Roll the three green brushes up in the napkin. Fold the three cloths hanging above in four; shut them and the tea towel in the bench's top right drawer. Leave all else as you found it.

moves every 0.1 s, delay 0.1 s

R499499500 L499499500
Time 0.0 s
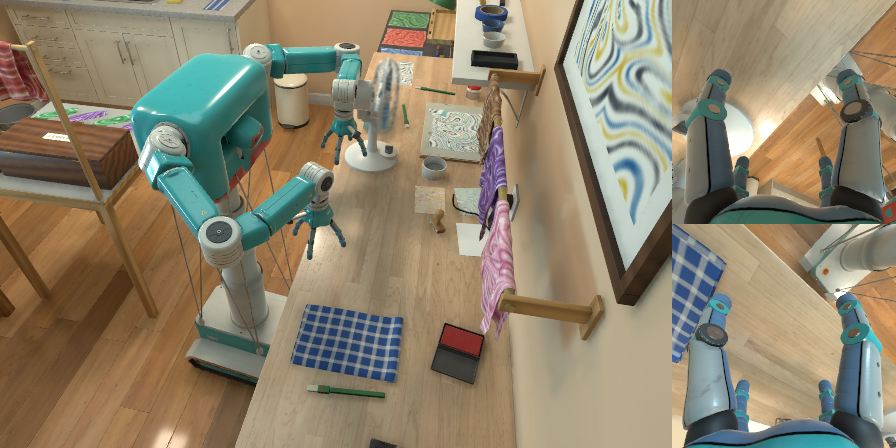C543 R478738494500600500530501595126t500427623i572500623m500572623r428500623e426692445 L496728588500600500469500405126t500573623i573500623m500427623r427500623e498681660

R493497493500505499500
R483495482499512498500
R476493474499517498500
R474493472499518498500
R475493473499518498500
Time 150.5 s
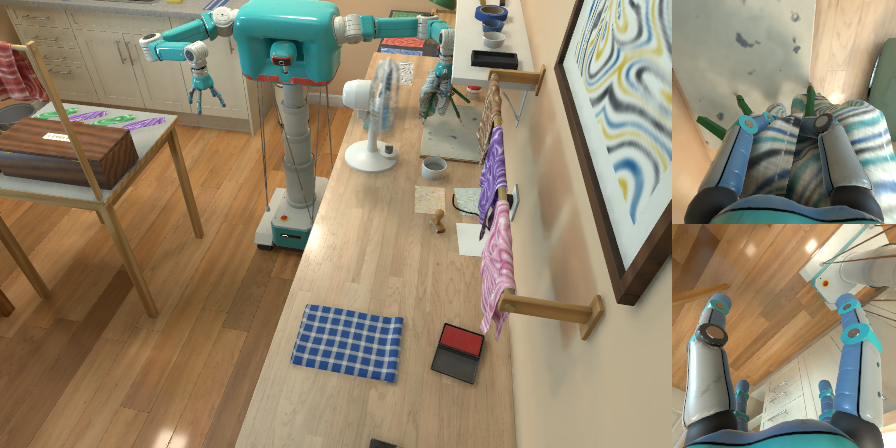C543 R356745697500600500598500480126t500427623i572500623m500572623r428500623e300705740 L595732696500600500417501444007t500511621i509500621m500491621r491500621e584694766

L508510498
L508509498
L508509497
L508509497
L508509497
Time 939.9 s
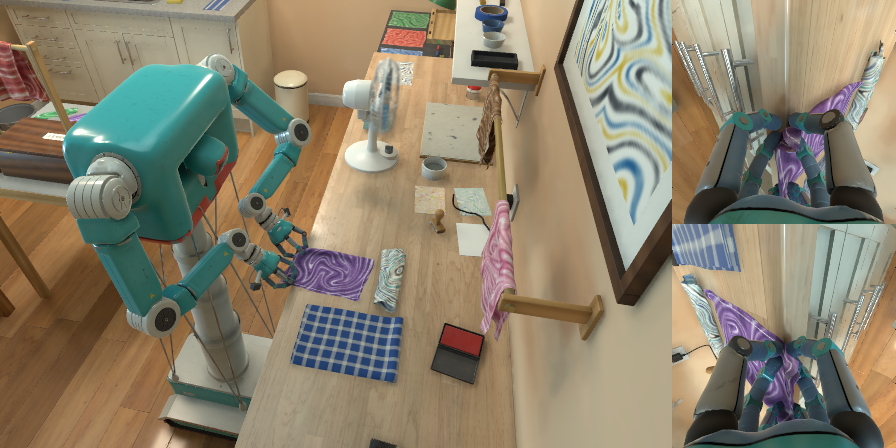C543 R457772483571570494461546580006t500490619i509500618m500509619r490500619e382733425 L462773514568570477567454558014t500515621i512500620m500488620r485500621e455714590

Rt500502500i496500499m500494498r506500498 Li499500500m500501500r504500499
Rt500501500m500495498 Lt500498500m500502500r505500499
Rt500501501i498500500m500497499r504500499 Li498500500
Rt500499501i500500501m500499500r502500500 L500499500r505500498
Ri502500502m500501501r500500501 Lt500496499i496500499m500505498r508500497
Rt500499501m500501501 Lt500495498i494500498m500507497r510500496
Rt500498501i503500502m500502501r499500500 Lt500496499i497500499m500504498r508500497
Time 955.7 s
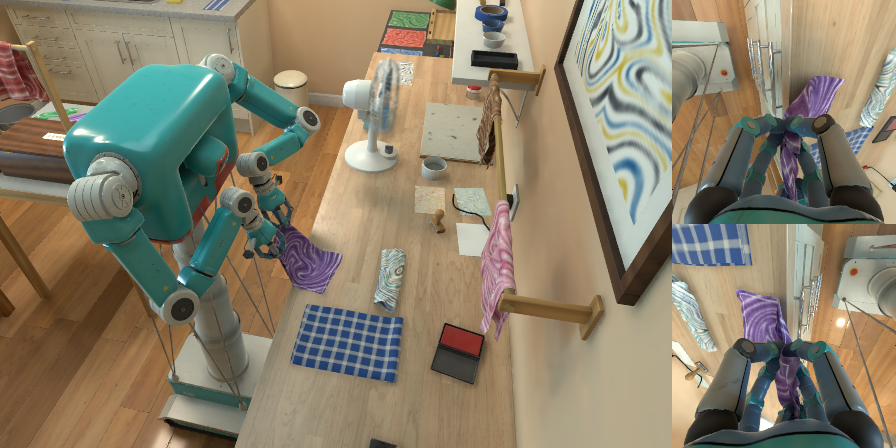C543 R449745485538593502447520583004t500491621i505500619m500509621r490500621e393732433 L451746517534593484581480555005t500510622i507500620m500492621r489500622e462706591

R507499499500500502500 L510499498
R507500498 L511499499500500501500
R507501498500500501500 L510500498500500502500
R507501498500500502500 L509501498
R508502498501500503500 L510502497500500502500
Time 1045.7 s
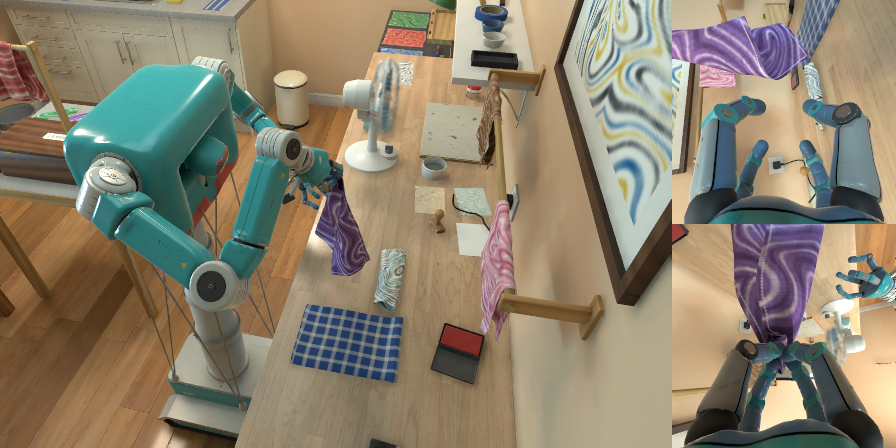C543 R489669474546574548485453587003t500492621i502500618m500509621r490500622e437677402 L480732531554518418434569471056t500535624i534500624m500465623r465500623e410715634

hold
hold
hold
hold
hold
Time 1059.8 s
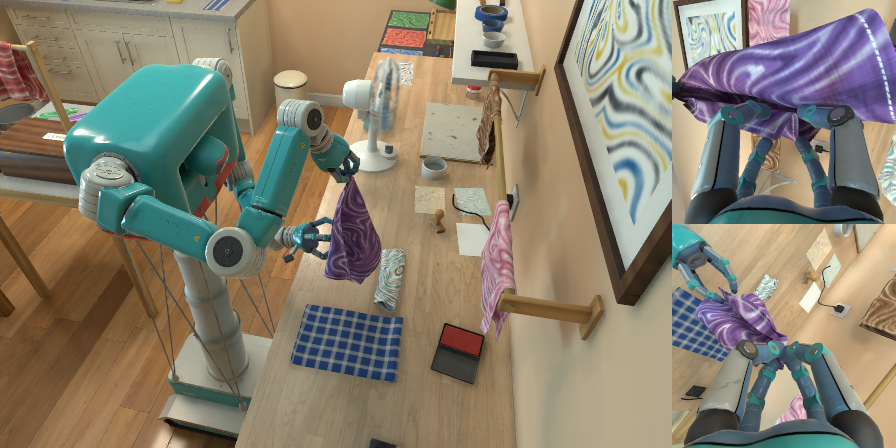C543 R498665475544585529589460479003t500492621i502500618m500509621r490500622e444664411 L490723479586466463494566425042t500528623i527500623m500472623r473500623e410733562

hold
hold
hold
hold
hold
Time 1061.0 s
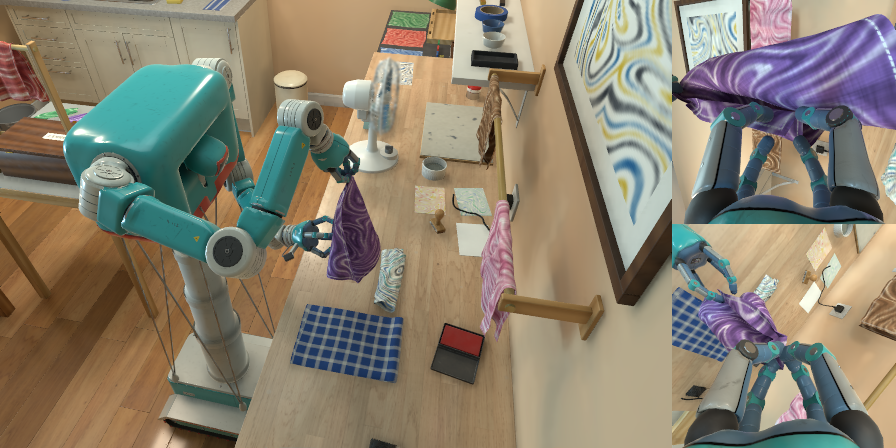C543 R498665475544585529589460479003t500492621i502500618m500509621r490500622e444664411 L491721479586466463494566425035t500524622i523500622m500476622r476500622e409733562

L499493500t500497499i495500498m500505498r505500498e503500502
L499495500t500500501i501500501m500499501r499500501e504500503
hold
hold
Lt500499500i501500500m500499500r499500500
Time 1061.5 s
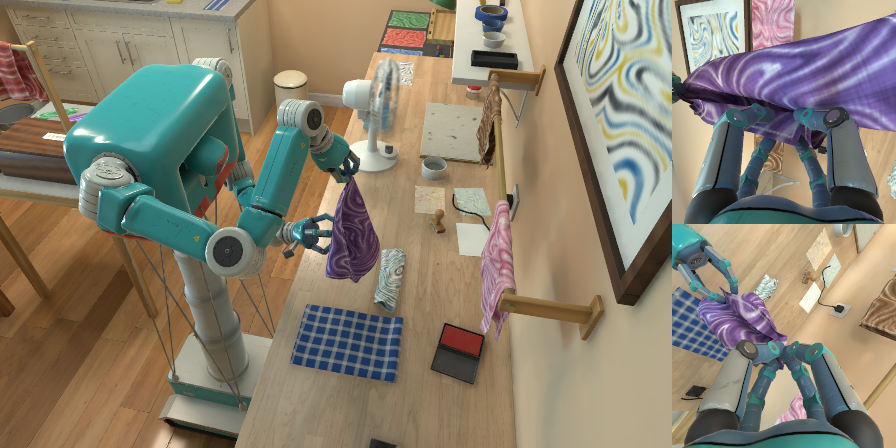C543 R498665475544585529589460479003t500492621i502500618m500509621r490500622e444664411 L491719479586466463494566426033t500523623i522500623m500477623r478500623e410733563

Lt500495498i494500498m500506498r506500498
Lt500496500i496500500m500503500r503500500
Lt500498499i497500499m500503499r503500499
Lt500494498i491500497m500509497r509500497
Lt500499500i498500500m500502500r502500500
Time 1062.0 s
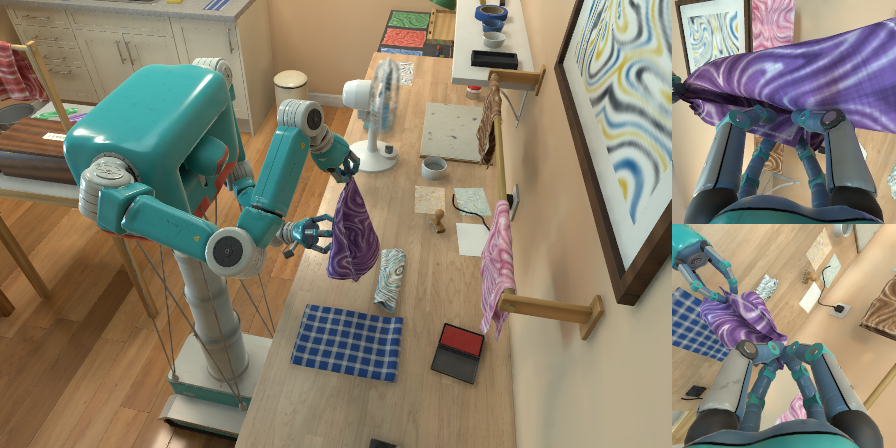C543 R498665475544585529589460479003t500492621i502500618m500509621r490500622e444664411 L491719479586466463494566425027t500520623i519500623m500480622r480500622e410733563

Lt500495498i493500497m500507497r507500497
Lt500501501i501500501m500499501r499500501
Lt500496499i494500498m500506498r506500498
Lt500503502i503500502m500497502r497500502
Lt500497499i495500498m500505498r505500498
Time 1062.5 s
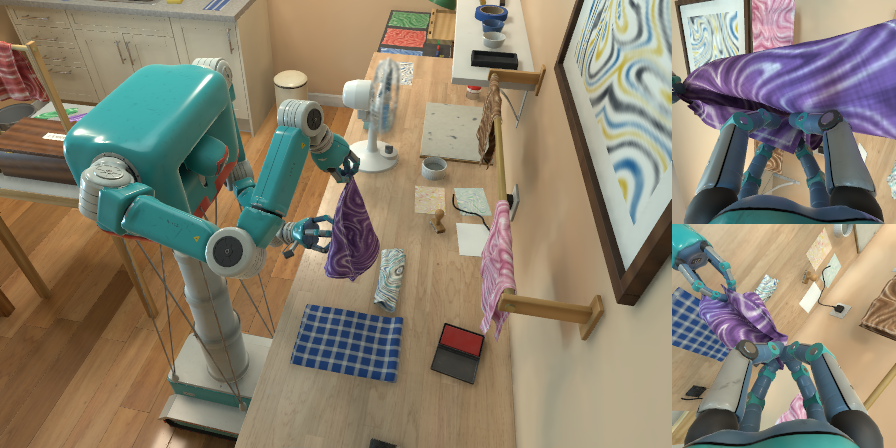C543 R498665475544585529589460479003t500492621i502500618m500509621r490500622e444664411 L491719479586466463494566425015t500515621i513500621m500487621r487500621e410733563

Lt500501502i504500503m500497503r497500503
Lt500497499i497500499m500503499r503500499
Lt500493496i490500495m500510495r510500495
Lt500499501i500500501m500500501r500500501
Lt500500501i500500501m500500501r500500501
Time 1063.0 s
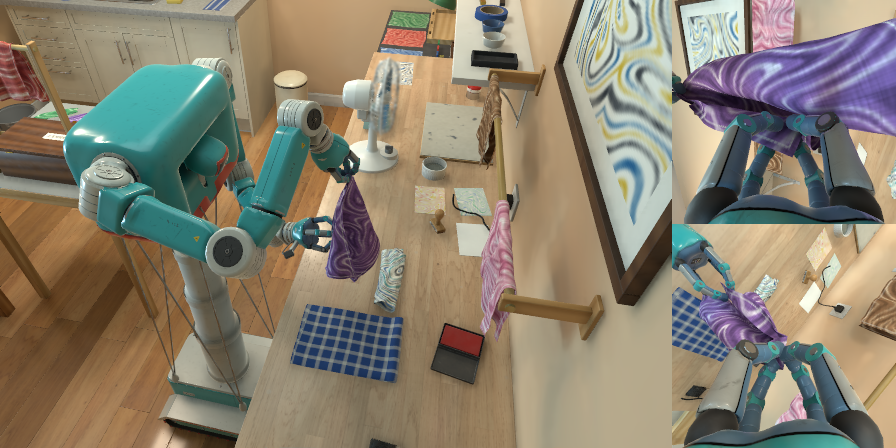C543 R498665475544585529589460479003t500492621i502500618m500509621r490500622e444664411 L491719479586466463494566425007t500511620i509500619m500491619r491500619e410733563

Lt500502503i505500504m500496504r495500504
Lt500498499i497500499m500503499r503500499
Lt500498500i500500501m500500501r500500501
Lt500496499i495500498m500505498r505500498
Lt500493496i489500494m500511494r511500494
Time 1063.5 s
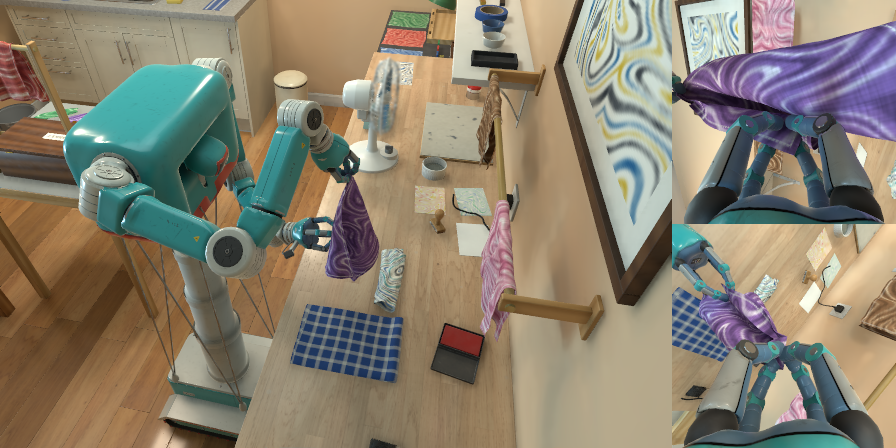C543 R498665475544585529589460479003t500492621i502500618m500509621r490500622e444664411 L491719479586466463494566425008t500511622i510500622m500489622r490500622e410733563

Lt500489494i483500490m500517490r517500490
Lr515500491
hold
hold
Lr515500491
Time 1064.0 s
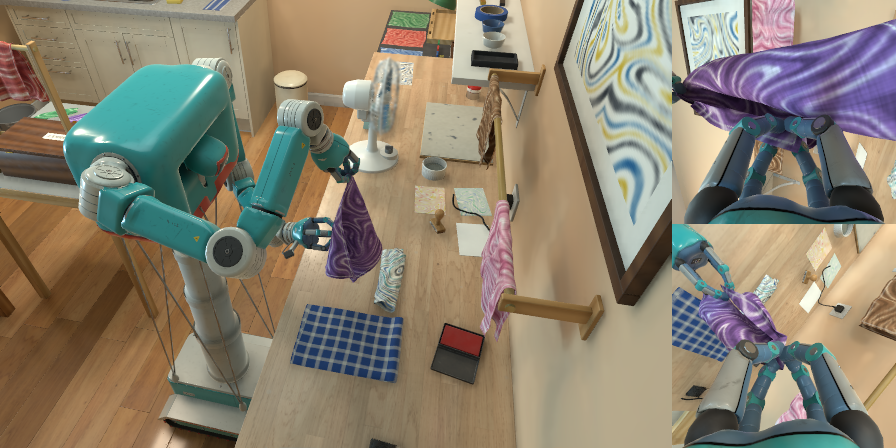C543 R498665475544585529589461479003t500492621i502500618m500509621r490500622e444664411 L491719479586466463494566425002t500509621i507500621m500493620r492500621e410733563

Lt500490494
hold
hold
hold
hold
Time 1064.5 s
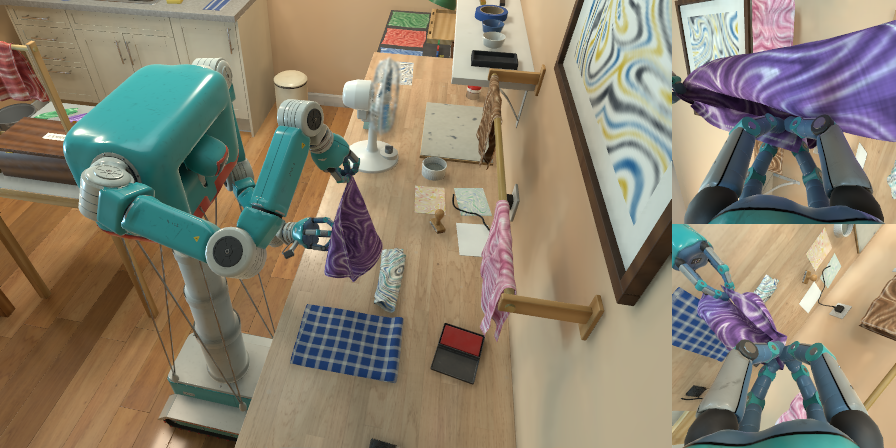C543 R498665475544585529589461479003t500492621i502500618m500509621r490500622e444664411 L491719479586466463494566425002t500509621i507500621m500493620r492500621e410733563

hold
hold
hold
hold
hold
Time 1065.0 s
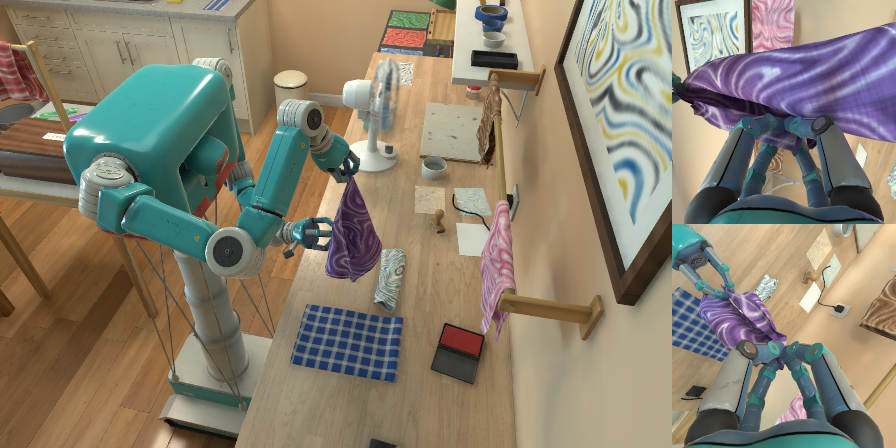C543 R498665475544585529589461479003t500492621i502500618m500509621r490500622e444664411 L491719479586466463494566425002t500509621i507500621m500493620r492500621e410733563

hold
hold
hold
hold
hold
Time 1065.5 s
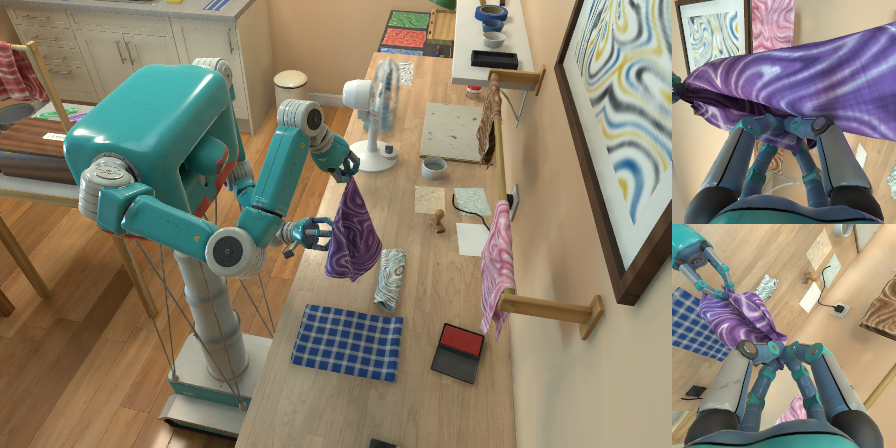C543 R498665475544585529589460479003t500492621i502500618m500509621r490500622e444664411 L491719479586466463494566425002t500509621i507500621m500493620r492500621e410733563

hold
hold
R500499503500499500500 L499498506500505503500
R501499506499498500500 L499497511500509505500
R501498508499498501500 L498496514500511506500
R501498507499498501500 L498496513500511506500
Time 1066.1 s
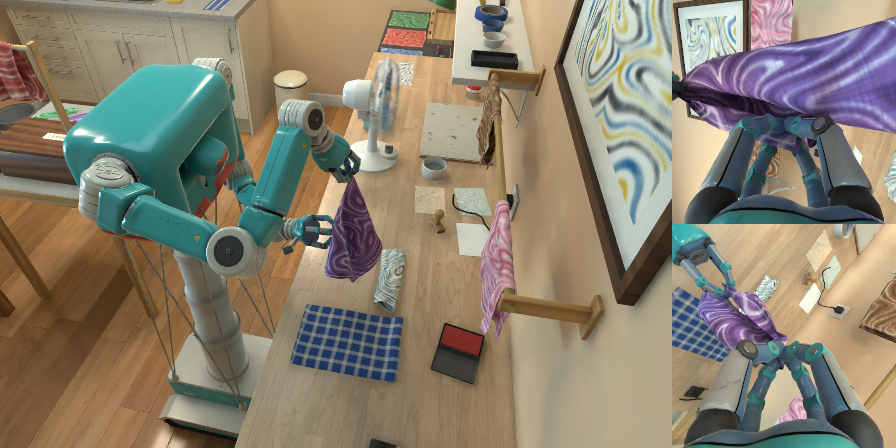C543 R498666476544585530590461480003t500492621i502500618m500509621r490500622e445664411 L491719481585469457487566426002t500509621i507500621m500493620r492500621e408734566

R501500506500498500500 L498496512500511506500
R501500506500498500500 L498497511499511506500
R501499506499498500500 L498497511499510505500
R501498506499498500500 L499497511500509504500e492501509
R501499505500498500500 L499495510500509504500e508501520
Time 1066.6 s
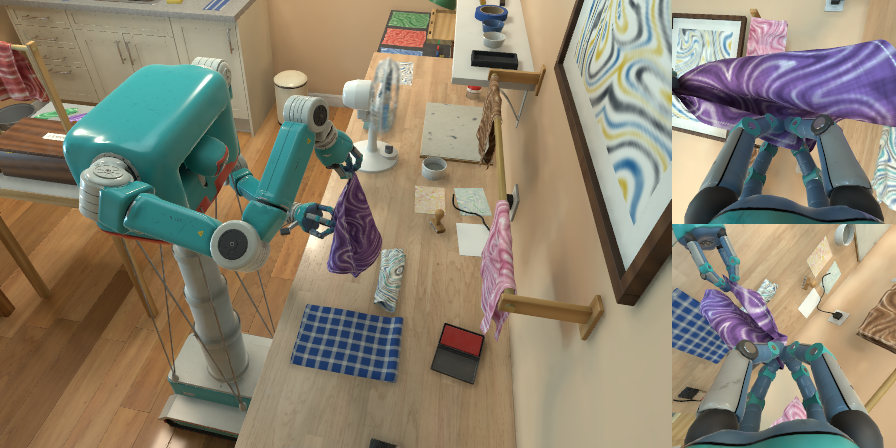C543 R499666479542586530591461484003t500492621i502500618m500509621r490500622e446663414 L490718487578478441465563431002t500509621i507500621m500493620r492500621e402736574

R501499505500498500500 L499495511499509505500e532498541
R502499507499498500500 L499496512499510506500e544493550
R502499507499498501500 L500497513500511506500e541489546
R501500505500498501500 L498495512501511507500e538485541
R501500504500497500500 L496493510502509508500e541478539
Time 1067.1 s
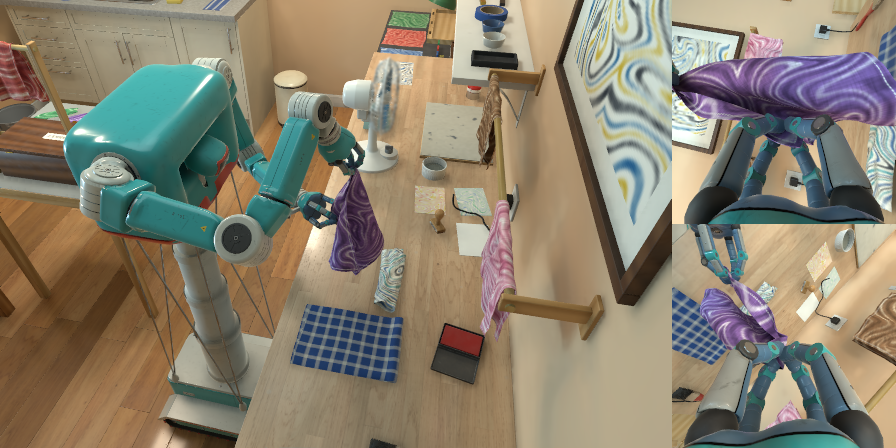C543 R500666482540586531592462488003t500492621i502500618m500509621r490500622e447662417 L490717493567484428447558438002t500509621i507500621m500493620r492500621e417734593

R502500504499497500500 L495493510503507509500e542473536
R503500504499497500500 L495493511504506510500e538472531
R502500504499497501500 L495492510505506510500e536470527
R502500503 L494492509505506509500e536466524
R502500503499498500500 L494492510505506510500e535462523
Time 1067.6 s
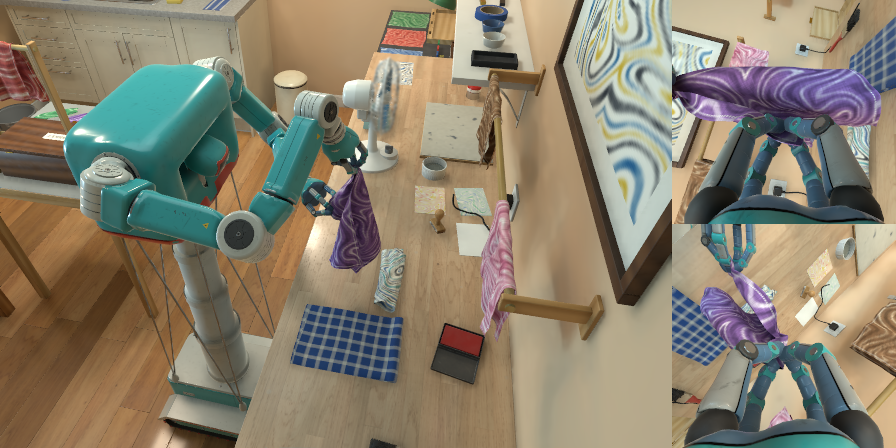C543 R502667485537587532593463493003t500492621i502500618m500509621r490500622e448661419 L487714498558500419430551450002t500509621i507500621m500493620r492500621e437720611

R502501504499497500500 L494492510505506510500e532460520
R502500504499497500500 L494492510504506510500e530458517
R502500503500497500500 L494492509504506510500e528456515
R502501503500497501500 L494491508504507509500e528450512
R502501502499497501500 L493490507504507509500e530442507
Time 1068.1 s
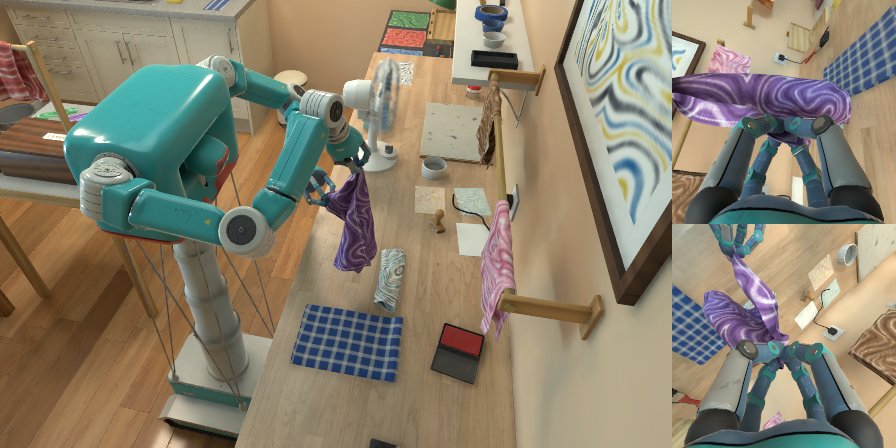C543 R503668486536588533593463498003t500492621i502500618m500509621r490500622e449661421 L484711503547516413417541462002t500509621i507500621m500493620r492500621e454698622

R502501501499497500500 L493490505505505510500e530438500
R502502500499497500500 L492488502506503511500e531431490
R502502499499497501500 L490486499507502511500e530423481
R502502498499497501500e500501501 L490485498507502511500e524423474
R502502497499497500500e500499499 L490484497507501511500e516423468
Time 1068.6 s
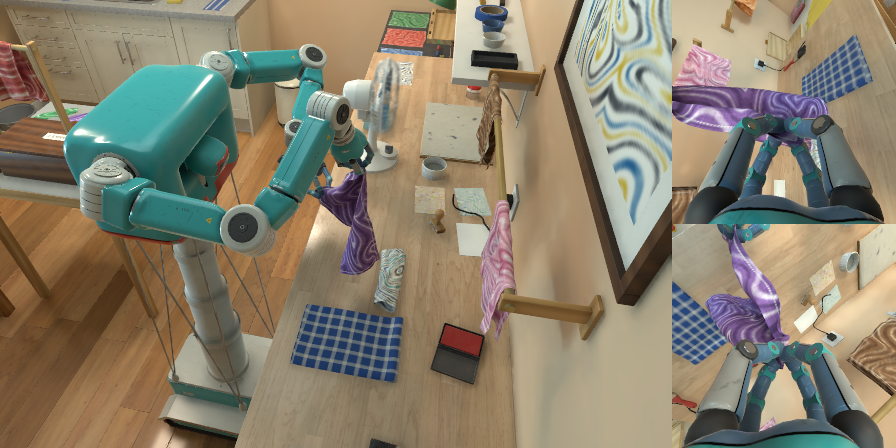C543 R505669487532589533593464504003t500492621i502500618m500509621r490500622e449661422 L480707505535533412408527473002t500508621i507500620m500493620r492500621e470664620

R502503497499496500500 L490484496507501511500e509423463
R502503497499496500500 L489483496507501511500e500425461
R503503497499496501500 L489483495507501512500e492431463
R503503497499496501500 L488483495508501512500e486440467
R502502497499496500500 L489482495508502512500e482449472
